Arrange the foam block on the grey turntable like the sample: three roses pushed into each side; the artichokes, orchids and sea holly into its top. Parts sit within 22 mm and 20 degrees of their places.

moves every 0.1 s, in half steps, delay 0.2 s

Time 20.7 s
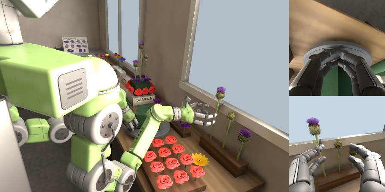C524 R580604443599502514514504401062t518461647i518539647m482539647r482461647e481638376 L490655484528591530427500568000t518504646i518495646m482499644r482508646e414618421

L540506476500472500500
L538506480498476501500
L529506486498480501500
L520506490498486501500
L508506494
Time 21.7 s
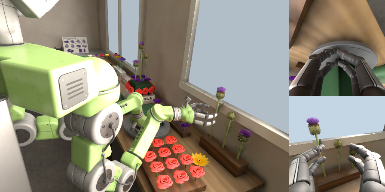C524 R581604443599502514514504401062t518461647i518539647m482539647r482461647e481638376 L503652476518591537410500543000t518504646i518495646m482498645r482507647e424612419

L490474480
L493486487
L495494494
Lt500481488i500530481m500526482r500468480
L499498498t500487493i500521489m500517490r500477488
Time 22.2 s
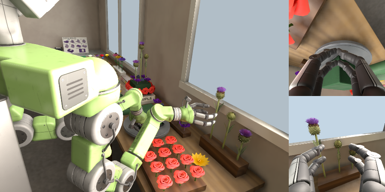C524 R581604443599502514514504401062t518461647i518539647m482539647r482461647e481638376 L501647472518591537410500543000t518504646i518495646m482498645r482507647e423611417

Lt500495497i500511495m500508496r500487494
R500496497 L494496499t500500499i500503499m500500499r500496498
R516482498501492504500 L478484501498506497500t500500499i500502499
R537468500501484509500 L461470501494512495500m500501499
R561454495504476512500 L441456503488518494500r500496498
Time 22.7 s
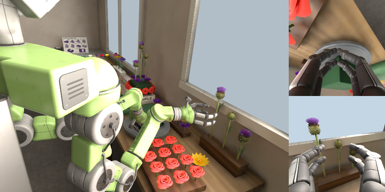C524 R581604443599503515515504401062t518461647i518539647m482539647r482461647e482637376 L501646472518591536410500543000t518507646i518494646m482495646r482507647e422611417

R577448486504468512500 L426448507484522492500
R580450467503458510500 L419450507480522490500
R574460449503452508500 L418456506477520489500
R566470437502452503500 L416464507473518490500
R548498423502452496500 L413486509465512489500e454488521
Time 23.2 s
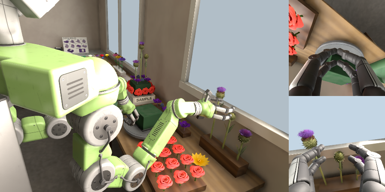C524 R600593439590512542541509409062t518461647i518539647m482539647r482461647e495630374 L484635473531593520419514558000t518507646i518494646m482494646r482507646e407610419

R531528410501450492500e517508465 L410510509457506489500e457498526
R520556411502452489500e519512441 L416540507461500494500e461510518
R514584421502454486500e512504469 L432580502472494498500e467532502
R509604434504462485500 L449614498484490505500r500497498
R505600452505472486500 L463624493493490507500
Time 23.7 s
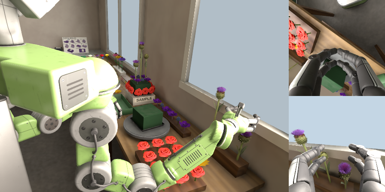C524 R610599420564507577576506436062t518461647i518539647m482539647r482461647e502630360 L462638474540591489425539554000t518507646i518494646m482494646r482507646e396612422

R500584470503480490500 L470628492501492509500
R497564485501486494500 L474628492507492510500
R497540492500492497500e511518495 L479628491510492510500i500503499e489530478
R496518498 L480630490511492512500
R496502498500498500500 L483624490514492512500
